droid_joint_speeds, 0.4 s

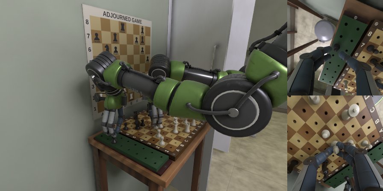R joints -33 26 76 -32 -91 -113, 568 47 38, -10 5 -99, -79 61 11, 2, tips 0 -10 145, 12 11 147, -12 8 146. L joints 3 26 78 33 -96 105, 638 209 48, -1 11 -99, 22 -97 -11, 18, tips 0 18 146, 12 -17 147, -12 -17 147. Torso joints 609. Base. Camera 263 560 327, 55 -79 -28, -82 -57 0

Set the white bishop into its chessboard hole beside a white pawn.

[-0.01, -0.03, 0.00, -0.04, 0.04, 0.03, 0.99, 0.000, 0.000, 0.000, 0.000, 0.004, 0.002, 0.000, 0.003, 0.000, 0.00, -0.01, -0.07, 0.00, 0.05, -0.06, 0.86, 0.000, 0.000, 0.000, 0.000, 0.000, 0.000, 0.000, 0.000, 0.000, 0.000, 0.000, 0.000, 0.000]
